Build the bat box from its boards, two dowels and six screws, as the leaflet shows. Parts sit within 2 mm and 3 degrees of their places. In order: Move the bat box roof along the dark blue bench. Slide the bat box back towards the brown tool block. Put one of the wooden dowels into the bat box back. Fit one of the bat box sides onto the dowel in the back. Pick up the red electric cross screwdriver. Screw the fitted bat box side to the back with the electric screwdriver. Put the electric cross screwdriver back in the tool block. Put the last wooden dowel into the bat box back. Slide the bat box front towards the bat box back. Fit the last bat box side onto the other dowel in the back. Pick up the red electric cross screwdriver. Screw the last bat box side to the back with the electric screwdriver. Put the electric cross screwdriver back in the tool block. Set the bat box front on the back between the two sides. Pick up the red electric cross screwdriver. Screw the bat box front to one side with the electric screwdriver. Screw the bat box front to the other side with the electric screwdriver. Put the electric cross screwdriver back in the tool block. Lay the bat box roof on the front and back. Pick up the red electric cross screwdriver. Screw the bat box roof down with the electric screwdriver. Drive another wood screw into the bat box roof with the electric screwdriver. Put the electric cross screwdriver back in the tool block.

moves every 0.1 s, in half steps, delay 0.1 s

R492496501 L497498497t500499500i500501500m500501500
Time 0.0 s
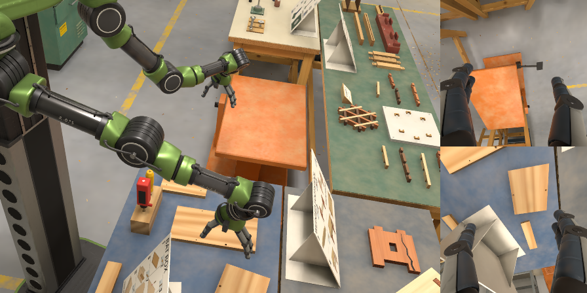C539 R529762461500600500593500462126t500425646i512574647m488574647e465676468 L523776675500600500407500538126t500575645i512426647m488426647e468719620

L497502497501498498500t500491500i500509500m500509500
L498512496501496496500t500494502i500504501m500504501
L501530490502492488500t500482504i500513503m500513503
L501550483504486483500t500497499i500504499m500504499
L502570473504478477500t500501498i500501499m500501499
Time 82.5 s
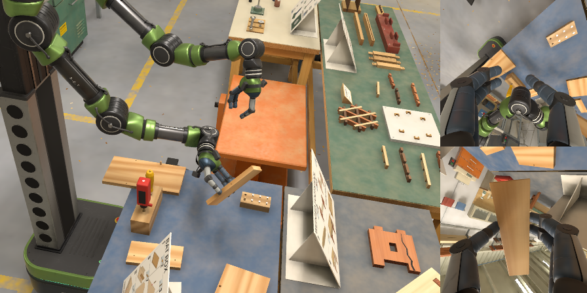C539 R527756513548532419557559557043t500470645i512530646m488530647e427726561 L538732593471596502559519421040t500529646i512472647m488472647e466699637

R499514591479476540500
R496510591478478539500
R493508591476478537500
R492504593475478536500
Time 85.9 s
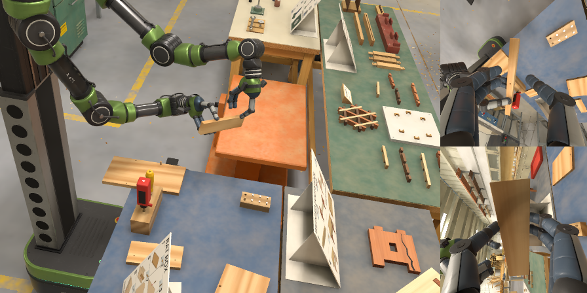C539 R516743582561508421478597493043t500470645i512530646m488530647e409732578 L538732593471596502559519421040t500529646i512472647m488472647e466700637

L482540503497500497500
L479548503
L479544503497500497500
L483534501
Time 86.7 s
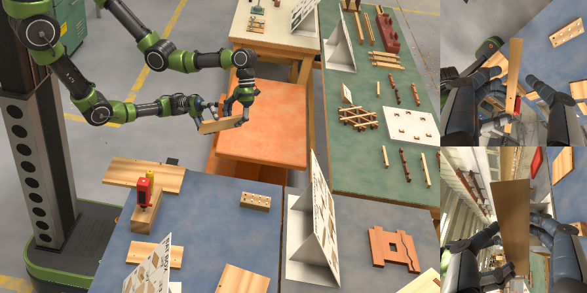C539 R516743582561508421478597493043t500470645i512530646m488530647e409732578 L534743593473596500559517421040t500529646i512472647m488472647e461707639

hold
Lt500495500i500504500m500504500
Li500505500m500505500
Lt500494500i500505500m500505500
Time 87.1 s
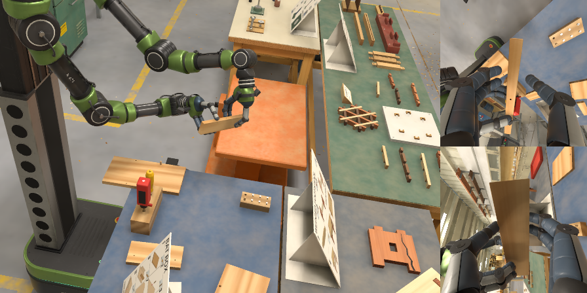C539 R516743582561508421478597493043t500470645i512530646m488530646e409732578 L534743593473596500559517421036t500527646i512474647m488474647e461707639

Lt500494500i500505500m500505500
Lt500494500i500505500m500505500
Lt500494500i500505500m500505500
Lt500494500i500505500m500505500
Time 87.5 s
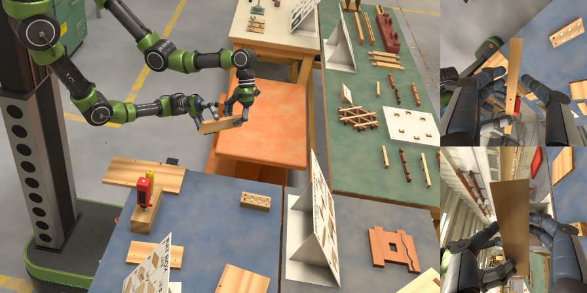C539 R516743582561508421478597493043t500470645i512530646m488530646e409732578 L534743593473596500559517421022t500520646i512480647m488480647e461707639

Lt500494500i500505500m500505500
Lt500494500i500505500m500505500
Lt500499500i500505500m500505500
Lt500493497i500505498m500506498
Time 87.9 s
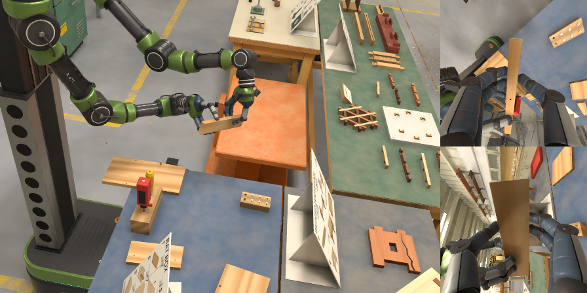C539 R516743582561508421478597493043t500470645i512530646m488530646e409732578 L534743593473596500559517421013t500515646i512484647m488484647e461707639

Lt500479489i500515493m500515493
Lt500468480i500523488m500524488
Lt500467479i500526487m500526487
Lm500526487
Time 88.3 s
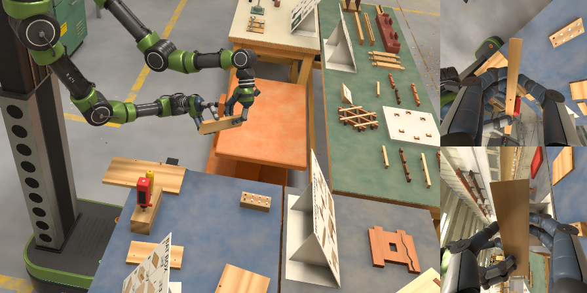C539 R516743582561508421478597493043t500470645i512530646m488530646e409732578 L534743593473596500559517421009t500512644i512486646m488486646e461707639

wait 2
Rt500518496i500484496m500484496
Rt500501500i500499500m500499500
Rt500499500i500501500m500501500
Rt500498500i500503500m500503500
Rt500497500i500503500m500503500
Rt500493500i500507500m500508500
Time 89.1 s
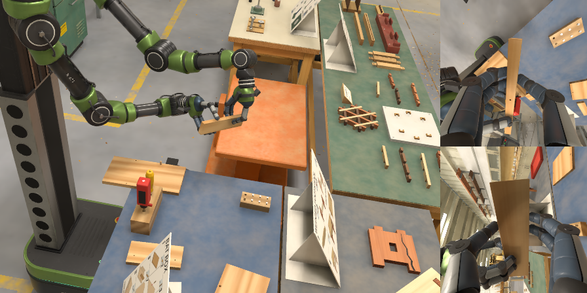C539 R516743582561508421478597493049t500467645i512533647m488533647e409732578 L534743593473596500559517421009t500512644i512486646m488486646e461707639

Rt500489500i500510500m500510500
Rt500492500
hold
Lt500469481i500526487m500527486
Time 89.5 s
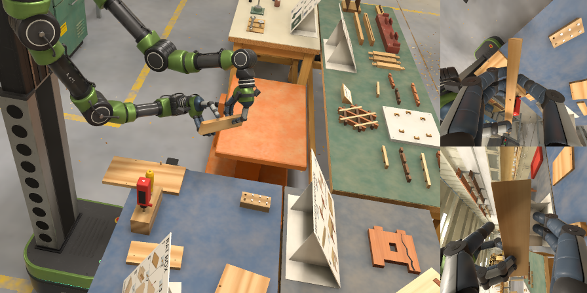C539 R516743582561508421478597493067t500457645i512542647m488542647e409732578 L534743593473596500559517421009t500512644i512486646m488486646e461707639

Rt500499500
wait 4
R495498503
R488496511
R479496522
R472494534
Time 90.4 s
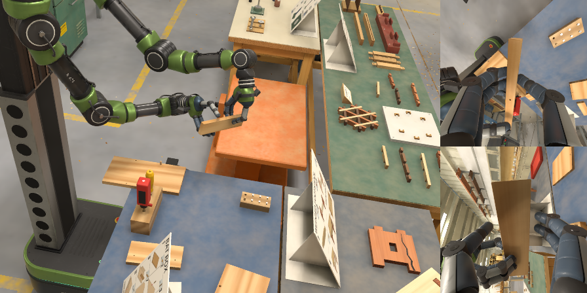C539 R515742583561508421478597493069t500456645i512543647m488543647e408732578 L534743593473596500559517421009t500512644i512486646m488486646e461707639

R466494540
R468494538
R473496529
R482496519
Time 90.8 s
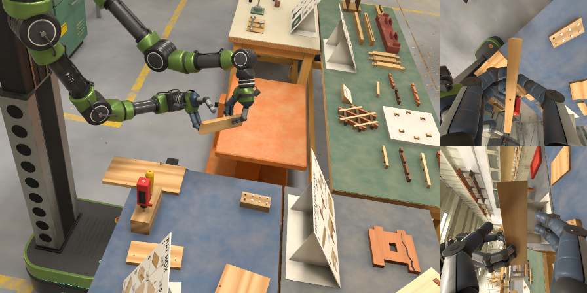C539 R511742589561508421478597493069t500456645i512543647m488543647e406732580 L534743593473596500559517421009t500512644i512486646m488486646e461707639

R489498509
hold
hold
hold
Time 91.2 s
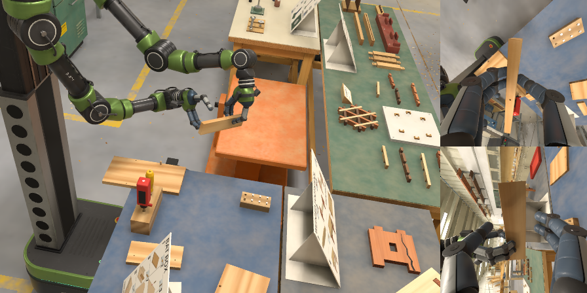C539 R509742591561508421478597493069t500456645i512543647m488543647e406732581 L534743593473596500559517421009t500512644i512486646m488486646e461707639

Lt500470482
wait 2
R489498491498500499500
R481500479495500496500
R462500458491500492500
R445500435486500488500
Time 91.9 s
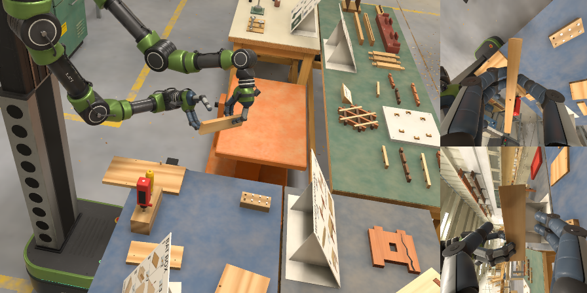C539 R507742588561505421480598491069t500456645i512543647m488543647e404734578 L534743594473596500559517421009t500512644i512486646m488486646e461707639

R423498414483500483500
R408494401481498482500 L496498499
R398488395480498480500 L489504501500502500500
R395480395480498480500 L476514503501506498500
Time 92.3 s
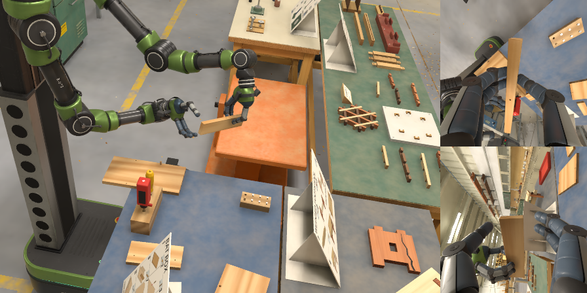C539 R494741573562493422489598482069t500456645i512543647m488543647e390739566 L534743593473596500559517421009t500512644i512486646m488486646e460707639

R392472398483500480500 L455532509500514497500
R394464402486500483500 L435550515500520494500
R394456405490502484500 L414566521501528493500
R399448406494502485500 L398578524501532493500
